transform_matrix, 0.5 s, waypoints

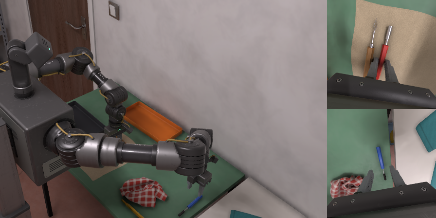R 495 -458 876, 0 0 -100, 7 -100 0, 45. L 482 43 794, 0 0 -100, -100 5 0, 19. Base. Camera -439 -1146 2182, 57 55 -61, 72 -69 5
right matrix: 0.998 0.071 0.004 0.495 0.071 -0.998 0.002 -0.458 0.004 -0.002 -1.000 0.876; gripper: 0.045
left matrix: -0.053 -0.999 0.003 0.482 -0.999 0.053 -0.003 0.043 0.003 -0.003 -1.000 0.794; gripper: 0.019
base: 0.000 0.000 0.000

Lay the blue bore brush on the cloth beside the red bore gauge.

right matrix: 0.999 0.050 0.004 0.494 0.050 -0.999 0.003 -0.454 0.005 -0.003 -1.000 0.809; gripper: 0.033
left matrix: 0.129 -0.992 -0.002 0.474 -0.992 -0.129 0.001 0.078 -0.001 0.002 -1.000 0.875
